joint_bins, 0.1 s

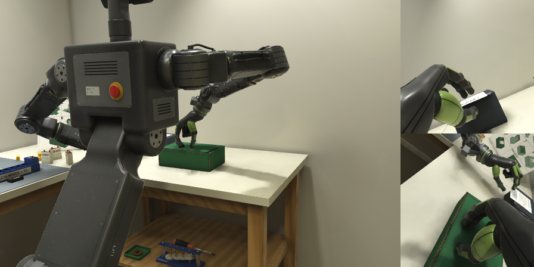R joints 94 28 -113 106 -73 37 156, 375 6 892, -9 -5 -99, -2 100 -5, 30, tips 15 24 124, 24 70 125, 6 69 125, -10 41 66, -21 39 59. L joints 0 61 -42 106 -98 -40 157, 476 261 882, 81 -34 -47, -50 0 -87, 22, tips 15 -28 125, 24 -65 126, 6 -66 125, -10 -40 66, -21 -39 59. Torso joints 426. Base. Camera -774 -676 1184, 87 47 -18, 47 -88 -3

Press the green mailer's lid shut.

127 128 128 128 128 128 127 81 128 128 128 128 128 128 128 128 128 128 128 128 128 128 128 132 126 128 125 127 131 129 35 128 126 128 128 130 128 128 130 128 128 128 128 128 128 128 128 128 128 128
